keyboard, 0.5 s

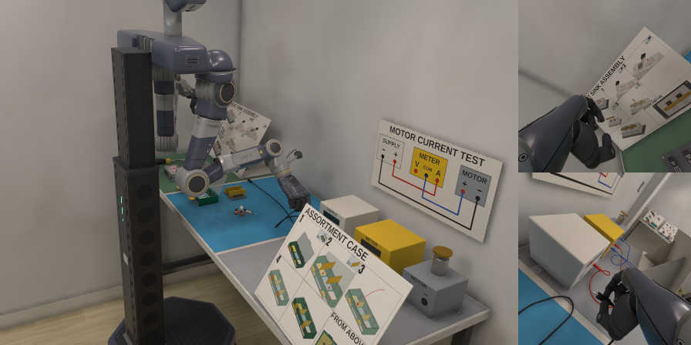R 172 715 1457, 11 99 3, 64 -4 -77, 0, tips 18 37 105, 19 57 107, 6 45 62, -10 43 56, -22 42 50. L -244 549 2150, 10 94 33, -83 26 -49, 12, tips 17 -28 106, 17 -66 108, 6 -43 74, -10 -41 66, -22 -39 59. Base. Camera 811, 2 36 93, 100 -4 0

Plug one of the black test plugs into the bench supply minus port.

R> a11 f61 s55 e9 j3
